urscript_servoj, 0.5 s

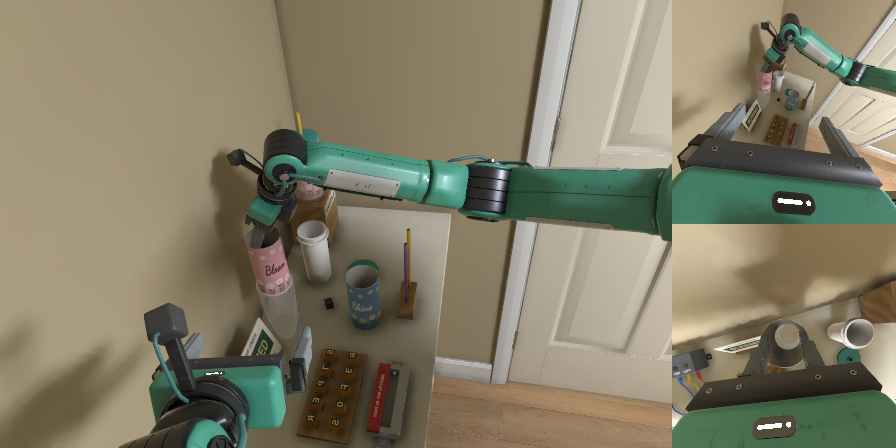R joints 67 23 -42 65 -138 90 24, 830 -265 281, 40 0 -92, -2 -100 0, 44. L joints 59 33 -27 103 -87 77 -18, 626 108 487, 25 -86 -45, -96 -29 3, 110. Torso joints 720. Base. Camera 385 386 926, 31 -71 -64, -94 -32 -10
servoj([1.1706, 0.4100, -0.7393, 1.1354, -2.4030, 1.5722, 0.4193]) # right
rq_move(152) # right
servoj([1.0325, 0.5783, -0.4703, 1.8043, -1.5216, 1.3412, -0.3113]) # left
rq_move(0) # left
set_torso([0.720])
set_base([0.000, 0.000, 0.0000])

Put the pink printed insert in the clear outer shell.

servoj([1.1789, 0.4109, -0.7387, 1.1419, -2.4003, 1.5840, 0.4225]) # right
rq_move(149) # right
set_base([0.000, 0.000, -0.0001])
